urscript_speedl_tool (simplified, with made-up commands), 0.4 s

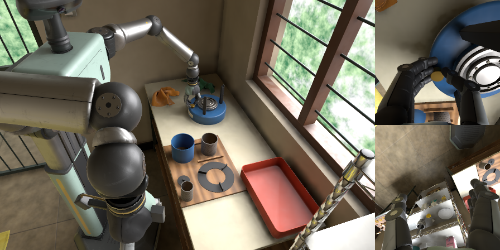R -93 504 208, 0 100 0, 12 0 99, 126, tips 0 -75 145, 23 74 147, 0 74 147, -23 74 147. L 37 998 1282, 0 100 -1, 99 0 12, 15, tips 0 17 144, 23 -8 144, 0 -16 146, -23 -17 146. Base. Camera 1089, 0 68 73, 100 -1 0

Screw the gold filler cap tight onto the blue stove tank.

right: speedl(in_tool([0.000, 0.002, -0.001, 0.00, 0.00, 0.00]), a=5)
right: rq_move(0)
right: set_thumb([0.000, 0.000, 0.000])
right: set_index([0.000, 0.000, 0.000])
right: set_middle([0.000, 0.000, 0.000])
right: set_ring([0.000, 0.000, 0.000])
left: speedl(in_tool([-0.010, -0.003, -0.002, 0.00, 0.00, -0.33]), a=5)
left: rq_move(219)
left: set_thumb([0.000, 0.027, 0.009])
left: set_index([0.000, -0.005, 0.000])
left: set_middle([0.000, -0.021, 0.006])
left: set_ring([0.000, -0.027, 0.009])
set_base([0.000, 0.000, 0.002])
